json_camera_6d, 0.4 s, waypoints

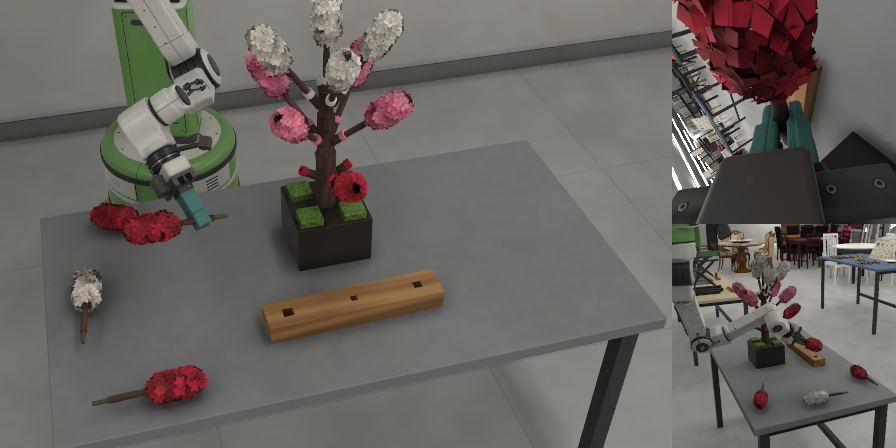R -259 -6 1755, 52 85 -8, -34 29 89, 12. Base. Camera 2005, 1 -77 -63
{"arm": {"position": [-0.259, -0.006, 1.755], "rotation": [-0.782, 0.441, -0.441, -0.342, 0.289, 0.894], "gripper": 0.012}, "base": [0.000, 0.000, 0.000]}

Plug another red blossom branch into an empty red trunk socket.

{"arm": {"position": [-0.189, -0.100, 1.803], "rotation": [-0.746, 0.120, -0.655, -0.461, 0.616, 0.638], "gripper": 0.007}, "base": [0.000, 0.000, 0.000]}
